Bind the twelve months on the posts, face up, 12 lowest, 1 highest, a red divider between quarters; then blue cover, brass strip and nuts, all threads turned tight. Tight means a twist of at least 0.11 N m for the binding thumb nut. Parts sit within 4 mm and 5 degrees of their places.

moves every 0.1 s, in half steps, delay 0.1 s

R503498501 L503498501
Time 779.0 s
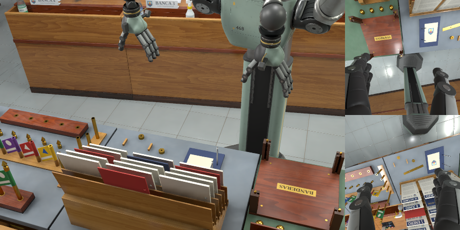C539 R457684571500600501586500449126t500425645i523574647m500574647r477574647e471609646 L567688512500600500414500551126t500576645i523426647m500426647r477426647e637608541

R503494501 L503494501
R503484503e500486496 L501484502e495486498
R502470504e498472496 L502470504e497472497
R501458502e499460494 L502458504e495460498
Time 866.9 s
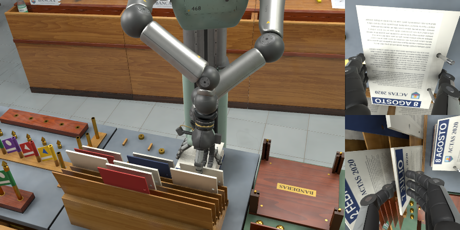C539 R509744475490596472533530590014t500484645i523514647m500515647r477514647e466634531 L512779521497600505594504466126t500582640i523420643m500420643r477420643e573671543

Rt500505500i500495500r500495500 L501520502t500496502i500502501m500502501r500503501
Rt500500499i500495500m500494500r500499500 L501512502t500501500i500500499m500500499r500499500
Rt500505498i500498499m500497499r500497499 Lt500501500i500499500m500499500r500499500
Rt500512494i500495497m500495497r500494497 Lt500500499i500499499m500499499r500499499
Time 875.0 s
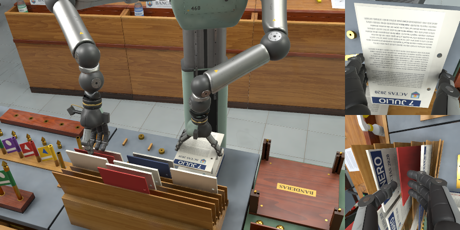C539 R421725485490596472533530590022t500480645i523518646m500519647r477519647e400628567 L512766521498600503594503466126t500583640i523420643m500420643r477420643e578668541

hold
hold
R502496504
L503496503
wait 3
R503500503 L503498501
R502502504 L503502501
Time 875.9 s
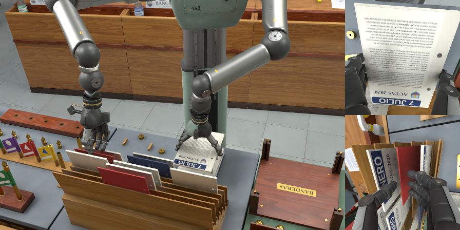C539 R421724485490596472533530590022t500480645i523518646m500519647r477519647e400628567 L512766521498600503594503466126t500583640i523420643m500420643r477420643e578668541

R502506504 L503506501498500501500t500484506r500511504
R502508504 L502508504
R503508503 L502508504
R503506501 L502510504
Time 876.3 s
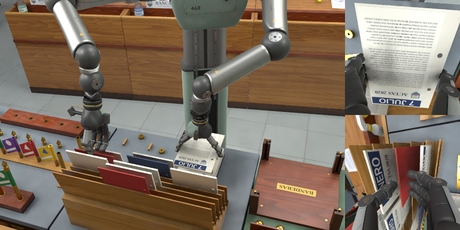C539 R421726485490596472533530590022t500480645i523518646m500519647r477519647e400628567 L512767521497600502594503466126t500583640i523421643m500420643r477421643e578669541

R501508502 L503510503
R502510504 L503508503
R502510504 L501508502
R503508501 L501506502
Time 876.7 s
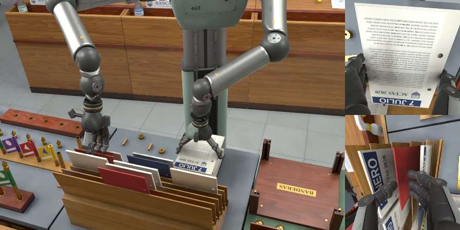C539 R421728485490596472533530590022t500480645i523518646m500519647r477519647e400629567 L512770521497600503594503466126t500584640i523421643m500420643r477421643e578670542

R503506501
hold
R502500504 L503498501
hold
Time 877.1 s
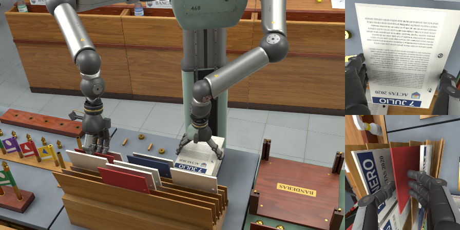C539 R421730485490596472533530590022t500480645i523518646m500519647r477519647e400630566 L512771521497600502594503466126t500584640i523421643m500421643r477421643e577670542

Li500510504m500509503
hold
hold
Rt500502501i500499501m500497500r500497500 L502518504
Rt500504501i500496501m500495500r500495500 L502542504
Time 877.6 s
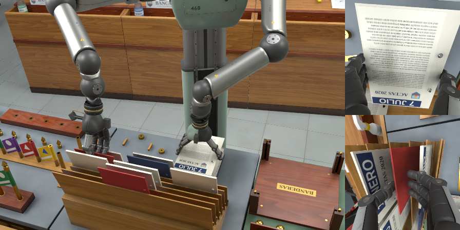C539 R421730485490596472533530590022t500480645i523518646m500519647r477519647e400630566 L512771521497600502594503466126t500584640i523421643m500421643r477421643e577670542

Rt500504500m500495500r500495500 L502554504
Rt500506500i500494500m500495500r500495500 L502550504499500503500t500488506i500507503m500506503r500507503
Rt500506500i500494500m500495500r500495500 L500536504t500496502i500502501m500502501r500502501
Ri500494500m500495500r500495500 L501516502t500500499i500499500m500499500r500499500
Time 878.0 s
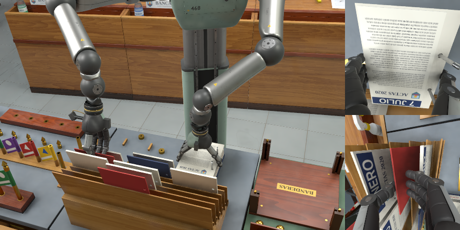C539 R421730485490596472533530590012t500484645i523514647m500514647r477514647e400630566 L512783521497600503594504466126t500584639i523421643m500420643r477421643e574677545

Rt500505500i500494500m500495500r500494500 L502504504500500500500t500500499i500499499m500499499
Rt500506500i500494500m500495500r500494500 Lt500501499i500499499r500499499
Rt500501500i500497500m500495500r500494500 L503496501i500499499m500499499
Rt500504498i500497499m500498499r500498499 L503490501498500501500t500503498i500497498m500497498r500497498
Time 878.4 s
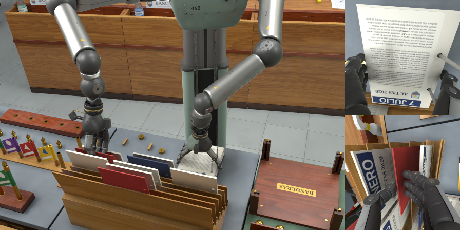C539 R421730485490596472533530590004t500488646i523509648m500509647r477509647e400630566 L512784521497600503594504466126t500585638i523419642m500419642r477419643e574677546

Rt500512495i500494497m500496498r500495497 L502472504491504508500t500507495i500493495m500492494r500491494
Rt500519490i500491495m500493496r500492495 L501448506483510516500t500506496i500492495m500492494r500491494
Rt500520490i500490495m500492496r500491495 L499422507473516524500i500493496m500493495r500493495e602486489
R503494503i500489495m500491496r500490496 L496400506465518530500e616484496
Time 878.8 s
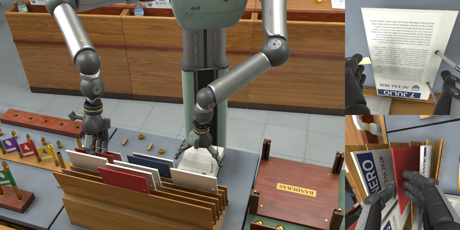C539 R421730485490596473533529590001t500489645i523508647m500508647r477508647e400630566 L512779521491600496592507463126t500590635i523414638m500414638r477413638e582675544

R504484505 L495388509462520534500
R504468509501498502500 L494384511461522536500t500501500i500499499
R505436517504498500500 L493384509459524537500t500501500i500499499m500499500
R509404527506500498500e496460515 L493388509461522536500e602478526
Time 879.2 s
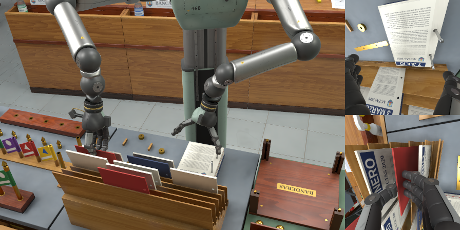C539 R421727486489596473532529590000t500490645i523508647m500508646r477508646e400629567 L509756522466590473583516446126t500592634i523410636m500410636r477410636e607671544

R512380532507502497500 L494384507459522537500e597480533
R513374536508500499500 L494384507459522537500e592490541
R515372535510500498500e509442511 L492388508459524537500e581502548
R518374536512502497500e520420511 L492392506458524540500e569510549
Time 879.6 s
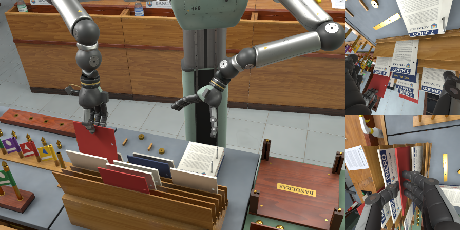C539 R424701493492597479533523592000t500492644i523508647m500508646r477508647e399617573 L507728523436564457566517427126t500593634i523409636m500409636r477410636e632667553

R539394540511510495500t500515493m500490496r500489495e533412506 L493414505458522540500
R563418545513520495500e541414500 L493438503459522537500
R589456547516530491500e545438483 L494468502461522536500
R610490544514536487500e547456471 L494492501462518534500
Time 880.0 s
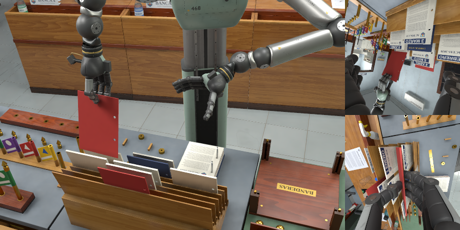C539 R432682500495599486540515590000t500493643i523508647m500508647r477508647e403603574 L505712524418536455551510415126t500593634i523409636m500409636r477410636e640670560

R620512542514540487500e544472466 L498504501472512525500
R620516542514542487500e542486460 L498502501485508515500
R621516544513540486500e537502458 L499500503494504507500
R621516544513540486500e533508460
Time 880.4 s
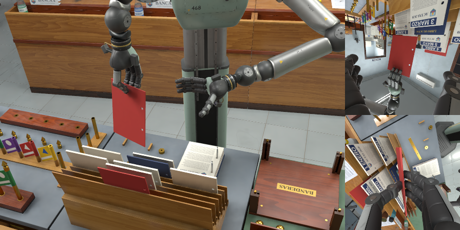C539 R457683508501600497565502576000t500493644i523508647m500508647r477508647e412596568 L504710524409512460541501409126t500593634i523409636m500409636r477410636e640678565

R619516545513540486500t500513494m500489495e533512460
R616516542513538486500e533514460 L502500504
R595512533510532487500e525514467
R567508524507522491500
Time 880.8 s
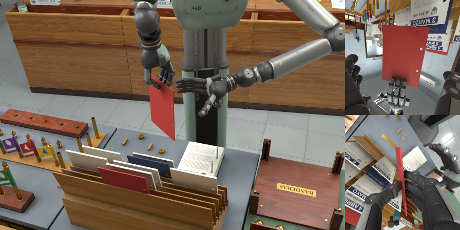C539 R482686517510599506584488553000t500493644i523508647m500508647r477508647e419598560 L503710524409510460540501408126t500593634i523409636m500409636r477410636e640678565

R536504513504512494500
R513500505
hold
hold
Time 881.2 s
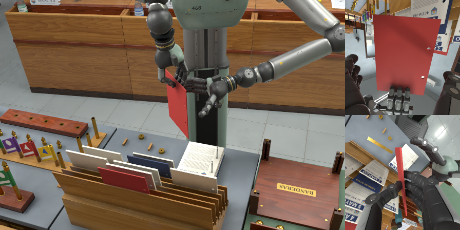C539 R492687520515599508589483543000t500493644i523508647m500508647r477508647e422599557 L504710524409510460540501409126t500593634i523409636m500409636r477410636e640678565

hold
hold
Ri500489495r500488494
R499500503
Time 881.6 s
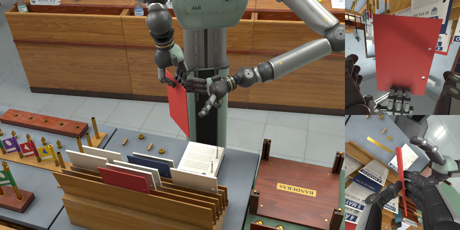C539 R492687520515599508588483543000t500493644i523508647m500508647r477508647e422600557 L503710524409510460540501408126t500593634i523409636m500409636r477410636e640678565

L498500501
hold
hold
hold
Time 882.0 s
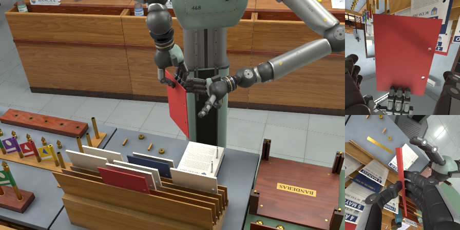C539 R492688520515599508588483543000t500493644i523508647m500508647r477508647e421600557 L503710524409510460540501408126t500593634i523409636m500409636r477410636e640678565

L491500499498498501500
L478500494497498503500
Rt500512494 L464502487496498506500
L458504483495496509500t500497502i500501501m500502501r500502501
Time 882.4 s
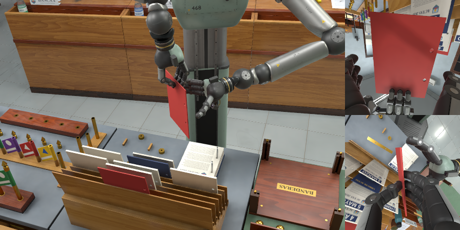C539 R492688520515599508588483543000t500493644i523508647m500508647r477508647e421600557 L500711523409508459541500409126t500593634i523409636m500409636r477410636e637680564

L463504485494496507500t500493505i500505504m500506504r500505504
L475502491497498503500t500490506i500508506m500509506r500509506
L488498497499498503500t500489507i500511507m500511507r500511507
Lt500498501i500502500m500501500r500501500
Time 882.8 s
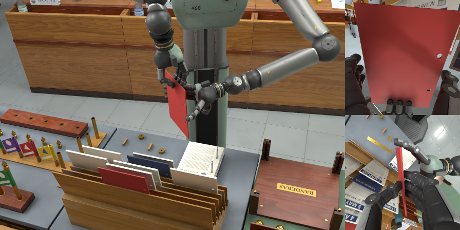C539 R491688520515599508588483543000t500492644i523508647m500508647r477507647e421600557 L493712520410503457543500410126t500586638i523414640m500415640r477415640e629685562

R502498504 L502500504t500494504i500503501m500501501r500502501
Lt500487506i500504502m500504502r500504502
Lt500482508i500508504m500508504r500508504
Li500508504
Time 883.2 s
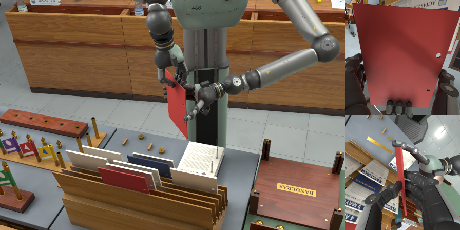C539 R492688520515599508589483543000t500492644i523508647m500508647r477507647e421600557 L493712520410503457543500410126t500581641i523418641m500418641r477418641e629686562

Lt500483507i500511505m500509504r500510504
hold
Rt500509496i500491496m500491496r500491496 Lm500509504
R502500504t500503499i500497499m500497499r500497499 L502500504
R502502504t500499500i500501500m500501500r500501500 L501504502
R501498502 L501504502
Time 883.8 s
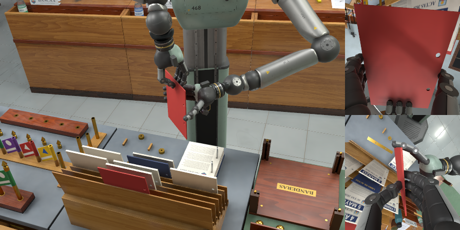C539 R492688520515599508588483543000t500492644i523508647m500508647r477508647e421600557 L493712520410503457543500410126t500582641i523419642m500418642r477419642e629686562

R501486502t500499500i500501500m500501500r500501500 L501504502501500497500
R499462503 L506512504509496492500
R494450501t500498500i500503500m500503500r500503500 L510522504517492484500
R478470494497494503500t500493500i500507500m500507500r500507500 L517538504527486476500
